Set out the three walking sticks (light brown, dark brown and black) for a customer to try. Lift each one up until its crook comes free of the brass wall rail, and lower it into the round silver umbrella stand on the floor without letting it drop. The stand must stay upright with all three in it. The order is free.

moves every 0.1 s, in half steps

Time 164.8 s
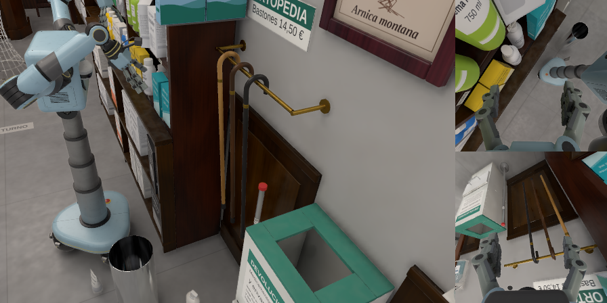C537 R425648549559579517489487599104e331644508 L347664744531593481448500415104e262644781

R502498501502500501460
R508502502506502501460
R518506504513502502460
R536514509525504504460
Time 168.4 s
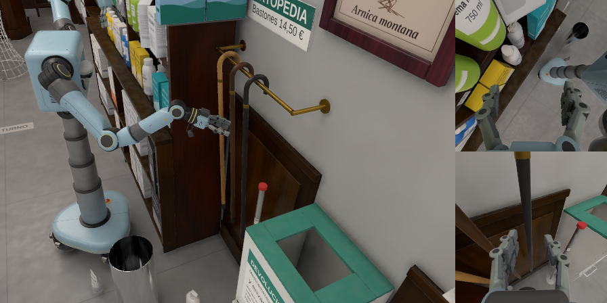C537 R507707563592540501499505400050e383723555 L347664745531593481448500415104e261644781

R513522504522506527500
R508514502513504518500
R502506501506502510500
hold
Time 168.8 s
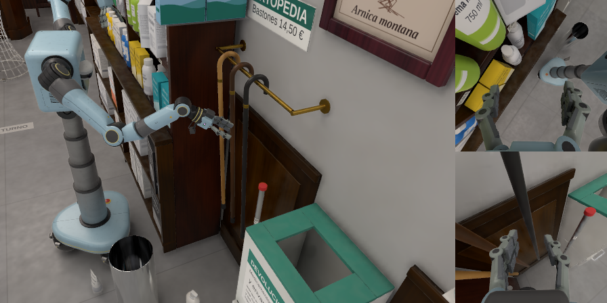C537 R509710563586550503495514401050e388718559 L347664745531593481448500415104e261644781

hold
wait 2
R501500498
hold
R499498497
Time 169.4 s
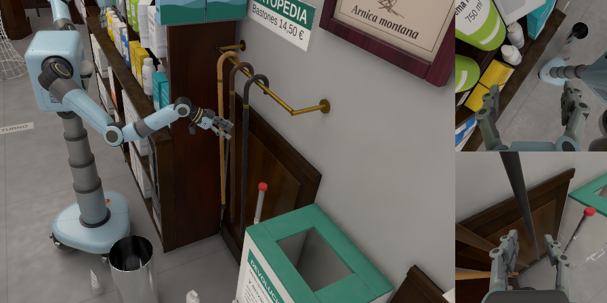C537 R509710563587550503495514401050e388718559 L347664745531593481448500415104e261644781

hold
hold
hold
R509502500500500500494
R520506501
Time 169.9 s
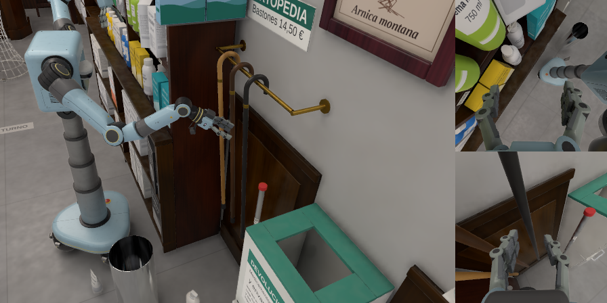C537 R510711563587550503495514401045e389718559 L347664745531593481448500415104e261644781

R540512504
R556516508
R566522506503500499500
R567524504
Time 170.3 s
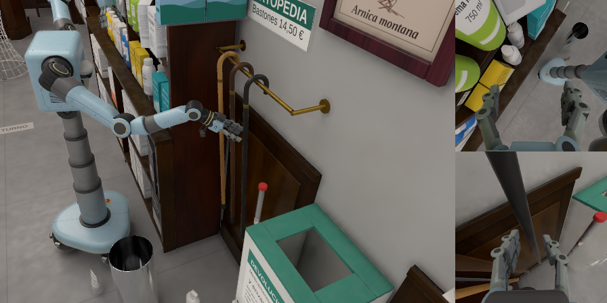C537 R521714564587550503495514401044e395711566 L347664745531593481448500415104e261644781

R555520503
R537514503
R521508502
R513504502
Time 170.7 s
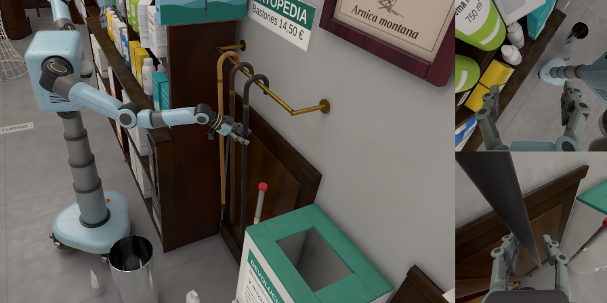C537 R530718565587550504496515401044e401701571 L347664745531593481448500415104e261644781

hold
R501498498
hold
R499498497500502500460
R498500499500502500460
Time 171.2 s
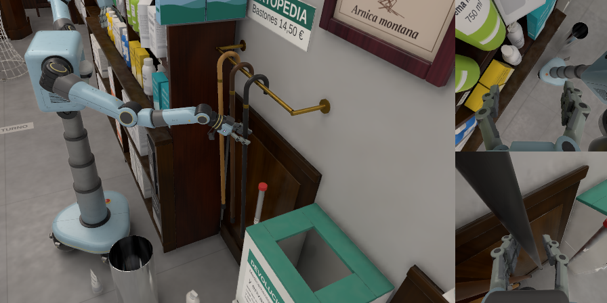C537 R530718564587550503495515401044e402700572 L347664745531593481448500415104e261644781

R500500500500500500460
R500500500500500500464
hold
R498498499500500500500
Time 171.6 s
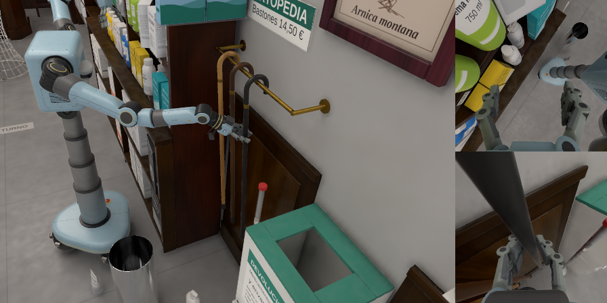C537 R530718564587550503495515401018e402700572 L347664745531593481448500415104e261644781

hold
hold
hold
R500488500
R500476500
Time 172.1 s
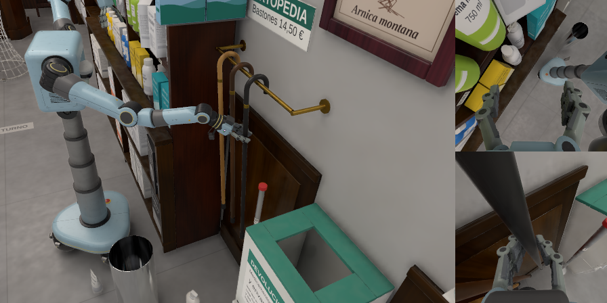C537 R530717564586550503495514401018e402700572 L347664745531593481448500415104e261644781

R500450500
R498430499
R498418499
R496422498
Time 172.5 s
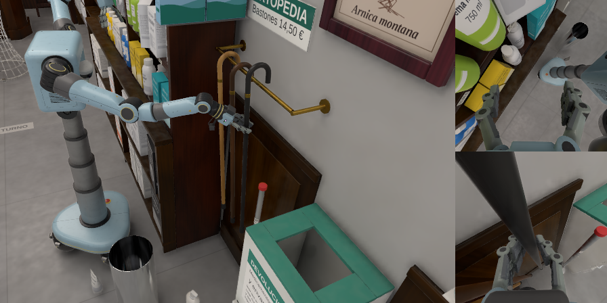C537 R530703564586551503495514401018e404695572 L347664745531593481448500415104e261644781

R491438496
R484456487
R467470472
R448478456
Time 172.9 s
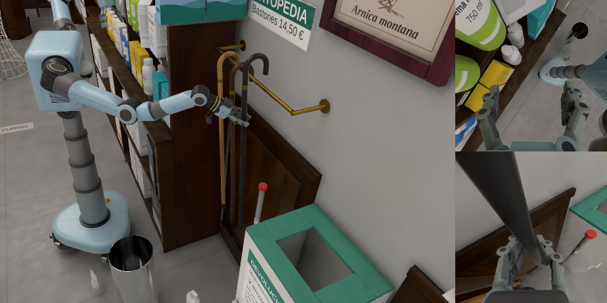C537 R525695560586551503494515401018e403695569 L347664745531593481448500415104e261644781

R427486444498502499500
R411490440497506501500
R400494446497512505500
R394494454496516507500
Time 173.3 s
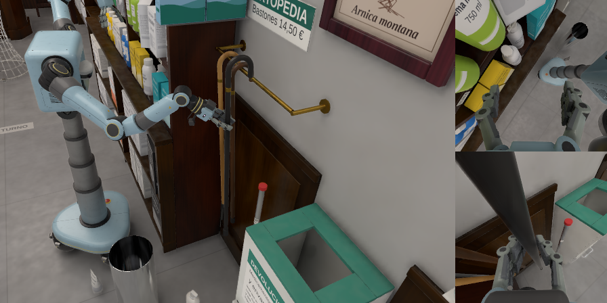C537 R506693548585553497488514402018e393706554 L347663744531593481448500415104e262644781

R391494463495522511500
R389494467495524511500
R390496465494528513500
R389500463494528513500
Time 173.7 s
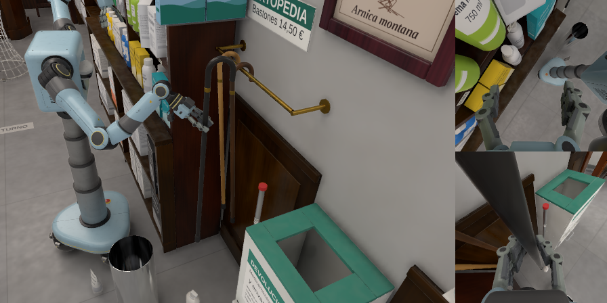C537 R483692541578560480469509405018e382711540 L347664745531593481448500415104e262644781

R388502460494530513500
R389504458494530513500
R392504457493532514500
R395506459493530514500
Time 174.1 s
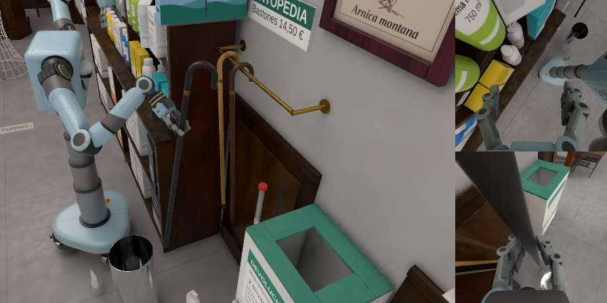C537 R461693533566565463449502414018e369706525 L347663744531593481448500415104e261644781

R409506463494526513500
R426504470493522510500
R449502477495516506500
R469502487497510505500
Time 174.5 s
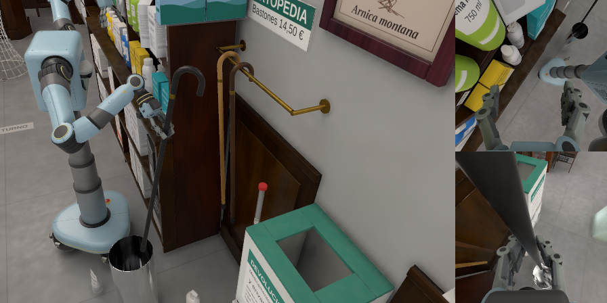C537 R447694528556567452438496422018e359693514 L347663744531593481448500415104e261644781

R486500493
hold
hold
hold
